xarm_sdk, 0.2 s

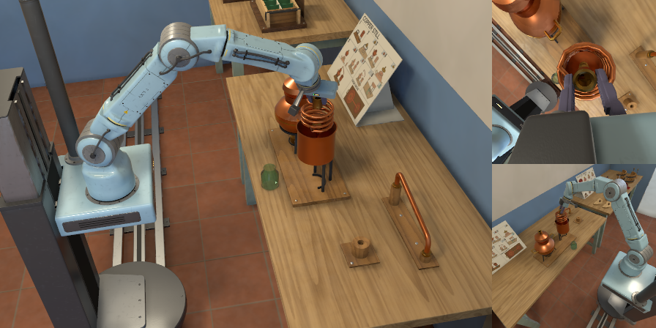R 695 -11 323, 25 42 -87, 86 -52 0, 29. Base. Camera 327 -1340 1176, 9 78 -62, 99 -16 -6
arm.set_servo_cartesian([694.9, -10.9, 322.9, -179.9, -29.6, 58.7])
arm.set_gripper_position(347)
base.move(0.0, 0.0, 0.0)

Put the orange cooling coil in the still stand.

arm.set_servo_cartesian([694.9, -10.9, 304.9, -180.0, -29.6, 58.6])
arm.set_gripper_position(236)
base.move(0.0, 0.3, 0.0)
